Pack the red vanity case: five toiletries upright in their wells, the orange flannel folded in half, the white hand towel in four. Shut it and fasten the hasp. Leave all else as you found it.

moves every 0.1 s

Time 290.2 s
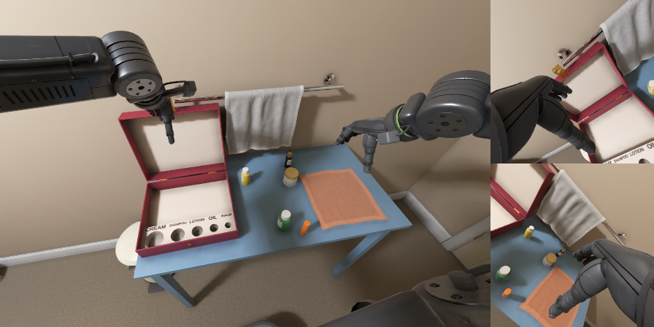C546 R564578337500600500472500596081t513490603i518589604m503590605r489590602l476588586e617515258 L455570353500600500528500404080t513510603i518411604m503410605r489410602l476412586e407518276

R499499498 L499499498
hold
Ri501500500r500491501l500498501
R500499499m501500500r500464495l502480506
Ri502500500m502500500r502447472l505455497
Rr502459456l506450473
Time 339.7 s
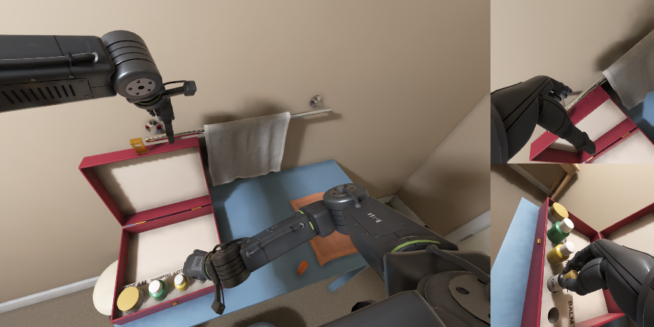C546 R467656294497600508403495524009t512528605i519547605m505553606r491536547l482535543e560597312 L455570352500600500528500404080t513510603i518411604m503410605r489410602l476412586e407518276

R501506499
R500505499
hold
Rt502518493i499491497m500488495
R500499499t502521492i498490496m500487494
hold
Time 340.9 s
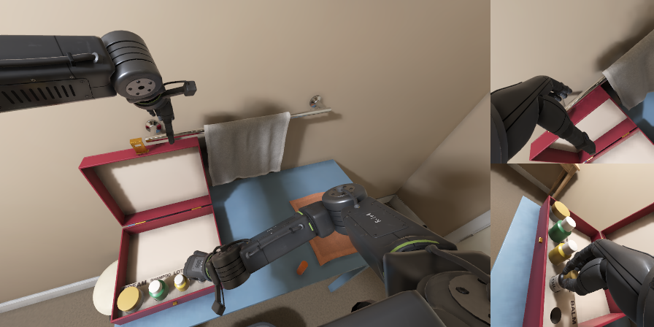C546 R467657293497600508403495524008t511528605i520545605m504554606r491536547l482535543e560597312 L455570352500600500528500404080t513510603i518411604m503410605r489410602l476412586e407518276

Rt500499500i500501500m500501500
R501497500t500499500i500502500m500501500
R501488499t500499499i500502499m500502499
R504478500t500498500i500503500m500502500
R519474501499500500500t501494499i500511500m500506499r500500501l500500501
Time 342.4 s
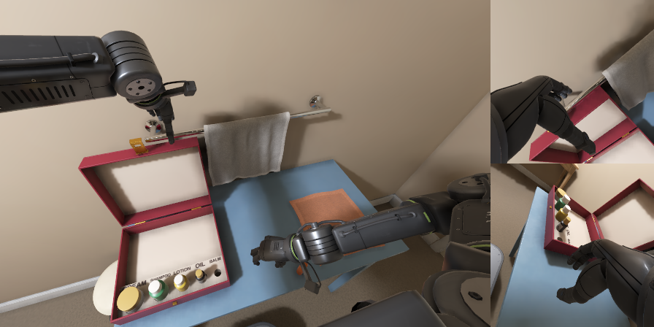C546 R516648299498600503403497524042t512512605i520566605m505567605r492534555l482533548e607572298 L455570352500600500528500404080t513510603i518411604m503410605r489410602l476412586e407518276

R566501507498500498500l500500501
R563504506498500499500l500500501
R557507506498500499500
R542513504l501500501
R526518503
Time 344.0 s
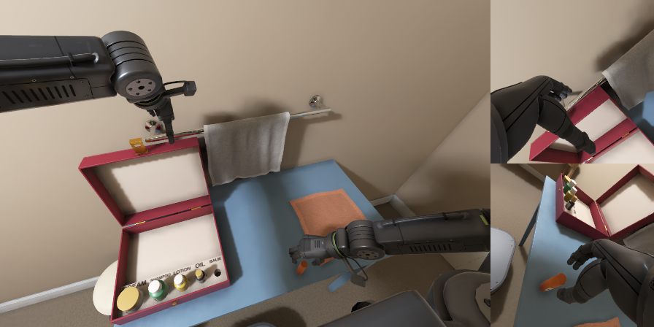C546 R545654302500600500403499523042t512512605i520566605m505567605r491534556l482533550e619560281 L455570353500600500528500404080t513510603i518411604m503410605r489410602l476412586e407518276

hold
R499506498t501505500i500495500m500495500
R500513497
R500517497t500505500i500495500m500495500
R500517497t500504500i500496500m500495500
R500511497t500504500i500496500m500495500
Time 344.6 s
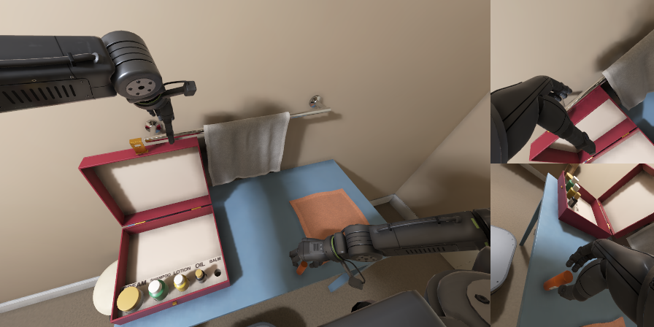C546 R545659302500600500403500523030t513517605i520560605m505560605r491534556l482533550e618562284 L455570353500600500528500404080t513510603i518411604m503410605r489410602l476412586e407518276

Rt500504500i500496500m500495500
Rt500505500i500496500m500495500
Rt500505500i500496500m500495500
Rt500505500i500496500m500495500
Rt500505500i500496500m500495500
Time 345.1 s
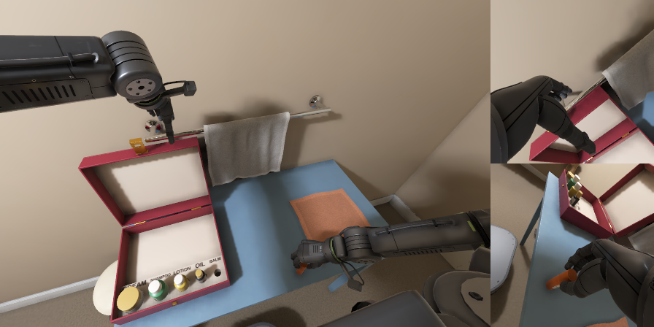C546 R545660301500600500403499523017t513524605i520554605m505553606r491534556l482533550e618563284 L455570353500600500528500404080t513510603i518411604m503410605r489410602l476412586e407518276

Rt500500499i500496501m500499500
Rt500500499i500495500m500500499
Ri499494499
Rt500506499i499497499m500497499
Rt501515496i499495498m500493498r500500498l500500499
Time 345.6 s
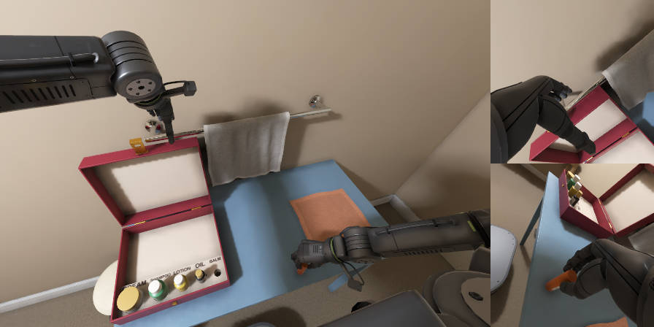C546 R545660301500600500403499523016t513522604i520549606m505552605r491534556l482533550e618563284 L455570353500600500528500404080t513510603i518411604m503410605r489410602l476412586e407518276

R499498499t502522493i498492497m500490496l500500498
R499488499t503522492i498490496m499490495r500500497
R499476499t502515496i498493498m499492497l501500498
R496460499r500500498l501500498
R491450498r500500498
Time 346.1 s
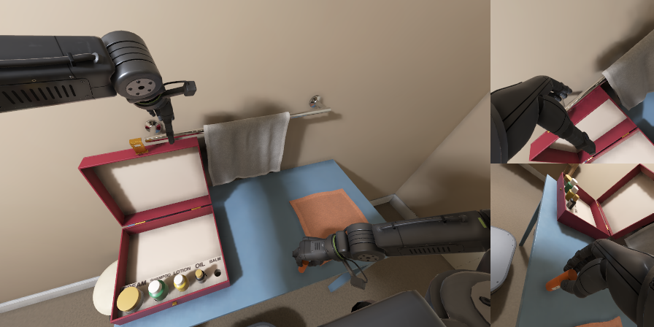C546 R545654302500600500403500524013t513525604i520550606m505551605r492534552l483533547e620560281 L455570353500600500528500404080t513510603i518411604m503410605r489410602l476412586e407518276

R474454497499500500500t501515495i499492497m500492496r500500498l500500498
R456467496t501518494i499491496m500491496r500500498
R441482496t502520493i498490496m500490495r500500498l500500498
R434492497t502521492r500500498e466528555
R432497496t501518494i498492497m500491496r500501498l500501499e458533556
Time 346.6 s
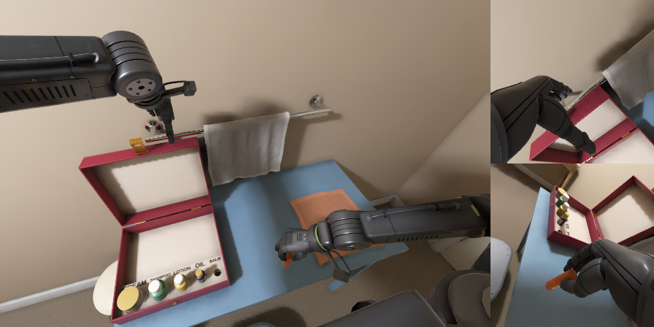C546 R528641301501600499403501523012t513525604i520550605m505551605r492534549l482533544e615562289 L455570353500600500528500404080t513510603i518411604m503410605r489410602l476412586e407518277

R431498495t501519493i499491497m500490496l500501499e451536553
R431498495t502520492i499490496m499490495e445534550
R432499495m499489495r500501499l500501499e439533545
R432499495e436530539
R433500496e434527533
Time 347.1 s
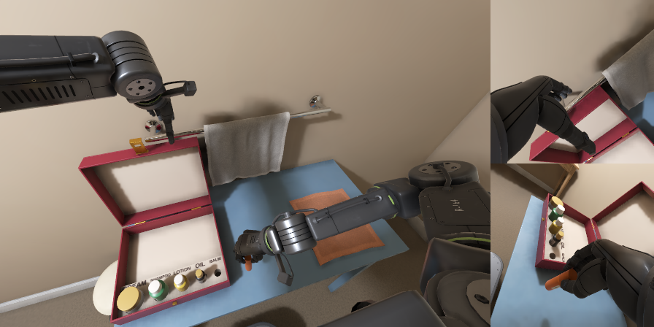C546 R502641300500600499403501524012t513526604i521549605m505551605r492535548l482534543e592576310 L455570352500600500528500404080t513510603i518411604m503410605r489410602l476412586e407518276

R437505496e437526524
R446513496e444523516
R463520496
R480523498
R493518499
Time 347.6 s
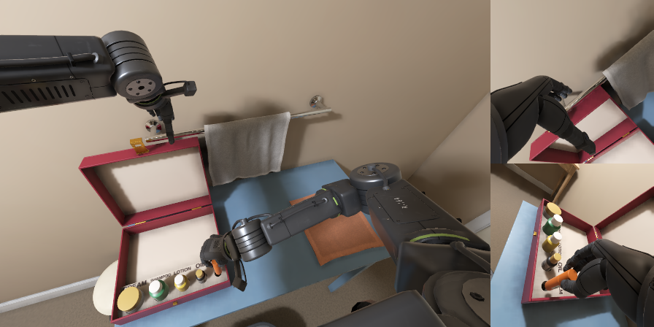C546 R479646298500600499403500524012t513526604i521549605m505551605r492535547l482535543e572585316 L455570352500600500528500404080t513510603i518411604m503410605r489410602l476412586e407518276

hold
R501503499t501514496i498494498m500492496r499501499
hold
hold
Ri498494498
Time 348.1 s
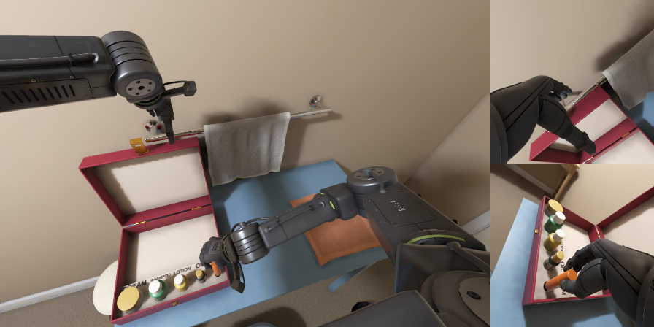C546 R479649298500600499403500524013t513525604i521549605m506551605r491536547l482535543e571587315 L455570352500600500528500404080t513510603i518411604m503410605r489410602l476412586e407518276

hold
hold
R501500500
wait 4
R500501499
R499504499
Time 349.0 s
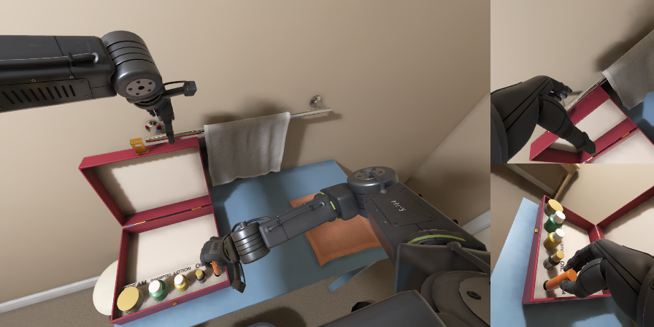C546 R479649299500600499403500524013t513525604i520549605m506551605r491536547l482535543e572587315 L455570352500600500528500404080t513510603i518411604m503410605r489410602l476412586e407518276

R498506500
R498507500
R499506500
R500506499
R500507499
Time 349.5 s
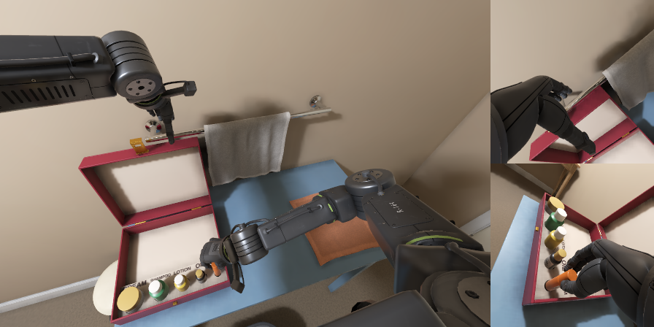C546 R479652299500600499403500524013t513525604i520549605m506551605r491536547l482535543e571588315 L455570352500600500528500404080t513510603i518411604m503410605r489410602l476412586e407518276

R500507499
R500507499
R501507499
R501507499
R501507499
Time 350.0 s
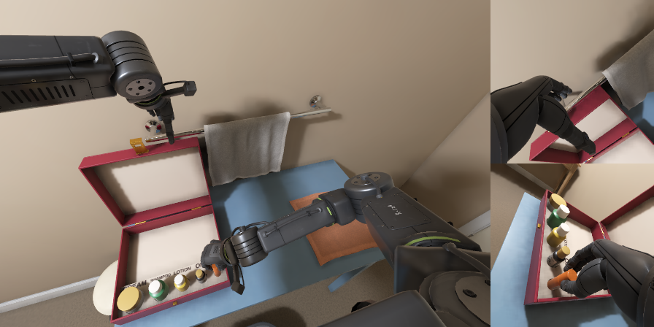C546 R479655299500600499403500524013t513525604i520549605m506551605r491536547l482535543e571590314 L455570352500600500528500404080t513510603i518411604m503410605r489410602l476412586e407518276

R500507499
R500507498
R500507498
R501507499
R501506499
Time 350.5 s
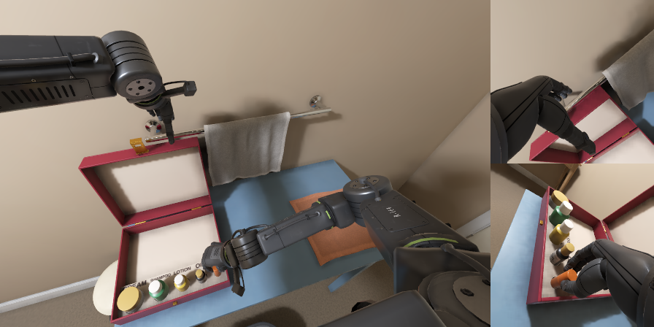C546 R479659299500600499403500524013t513525604i520549605m506551605r491536547l482535543e571592313 L455570352500600500528500404080t513510603i518411604m503410605r489410602l476412586e407518276

Ri499495499m499491496
hold
Rt501517495i499494498
Rt501519494i499493497m500490495
Rt502521493i498492497m500489495
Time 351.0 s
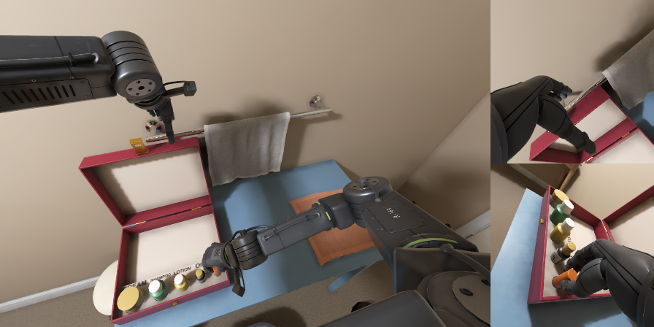C546 R479659299500600499403500524012t513525604i520549605m505550605r491536547l482535543e571592313 L455570352500600500528500404080t513510603i518411604m503410605r489410602l476412586e407518276

Rm499488494
hold
Li501500500r500511501l500503502
Lm501500500r500539494l501520506
Li502500500m502500500r501551474l505547495
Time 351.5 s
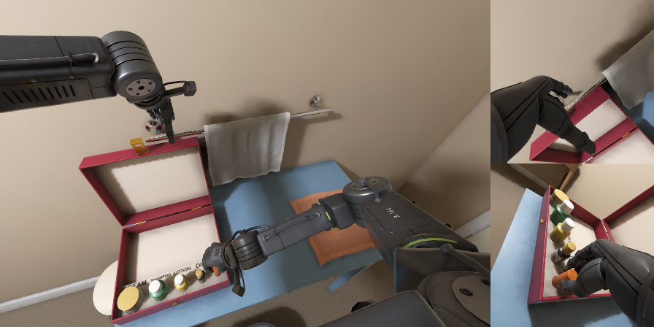C546 R479659299500600499403500524012t514525604i520550605m504550604r491536547l482535543e571592313 L455570352500600500528500404080t513510603i519411604m504410605r489439600l477427591e407518276

Lr502539459l506550470
Rt500520492m501489495 Lr502517462l504530461
Lr500503479l500506473
Lr500500493l500499489
Rt499518493i499492497m500490495 Lt500499500i500503501m500501500r500500498l501499496
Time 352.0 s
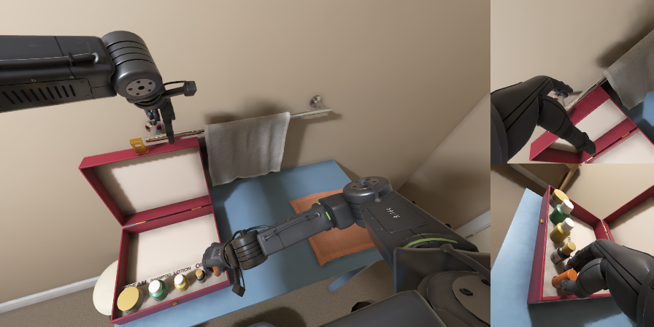C546 R479659299500600499403500524012t514525604i520550605m505550605r491536547l482535543e571592313 L455570352500600500528500404080t513511603i520411604m505410605r491466556l482467552e407518276

Rt499508498i500497499m500495498 L501506495500501500500t500494501i500509501m500507500
R500500499t500500501i500501500m499500500 L502515489500502500500t500488501i500514501m500512500
Rt500499500m500501500 L504529481500503500500t500485501i500512500m500512500
Rt500499500i499502500m500502500 L505540474500504500500t500487500i500510500m500512500
R500499499t500499499i499503500m500502500 L506548469500505500500t500488500i500511500m500512500e488516499
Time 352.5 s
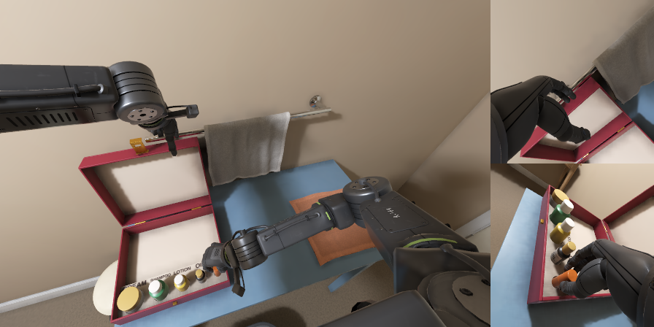C546 R479659299500600499403500524017t513523605i520551605m504552605r491536547l482535543e570592313 L456580346500600500525500403052t513493605i520429606m505427605r491466556l482467551e404520276

Rt500497500i500504500m500504500 L507553466500506500500t500494500i500510500m500512500e488518500
R500490499t500492500i500511500m500510500r500499503l500500502 L507555464500506500500t500494500i500504500m500505500e489520501
R501478499t500494500l500499503 L508555464500506500500i500503500m500504500e490524503
R503465501501502500500i500506500m501506500r500498506l501498505 L508555464500506499500t500496500e493528505
R507456504500505500500r500500504l500499503 L508555464499506499500t500498500i500503500l500500499e494530506
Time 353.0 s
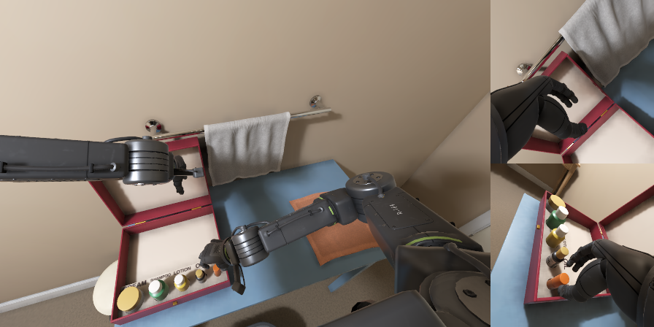C546 R479652299500600500403500525034t513516604i520562605m505562605r491534552l482533547e571589314 L459603332500600500516500401035t513485605i520438606m505437605r491466556l482467551e400529277

R515461510500511500500r500500503l500500502 L507555464499506500500t499500500i500500499e496532507
R524473515500516500500r500500502l500500501 L507555464500507500500t500499500i500499500e498534507
R531487520500521500500l501500501 L508555465500507500500i500499500
R534495521500523500500l501500501e530495488 L508555465500506500500
R534499522500524500500r500500501l501500501 L508554466500506500500
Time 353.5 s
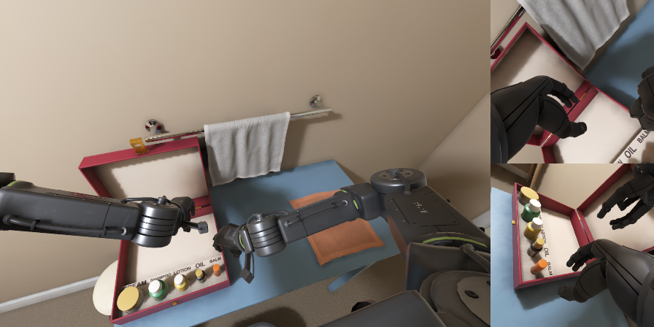C546 R488643305499600500411500546034t513516604i520562605m505563605r491534554l482533549e582584312 L462624319500600500508500400034t513484605i520437605m505437605r491466556l482467550e399544279

R534500522500524499500l500500501 L506551467500505500500
R534501522500524499500 L506544471500505499500e503536502
R534500522500524500500 L504535476500504499500
R534500521500524500500 L503523484
R532500521501523500500
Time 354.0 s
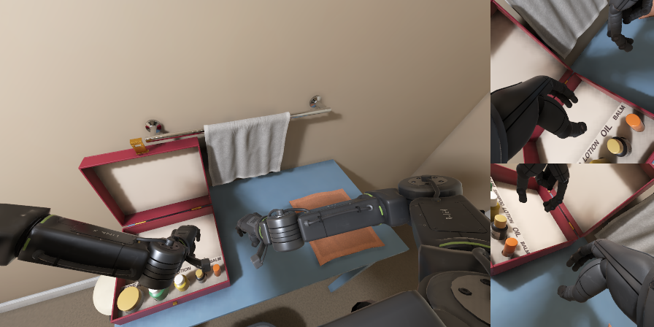C546 R503643315499600499432500573034t513516604i520562605m505563605r491534555l482533550e593583306 L464642308500600500501500400034t513484605i520437605m505437605r491466556l482467550e400558280

R528500518501520499500
R522500515501516499500
R514500509500510500500
R507499504500505500500
hold
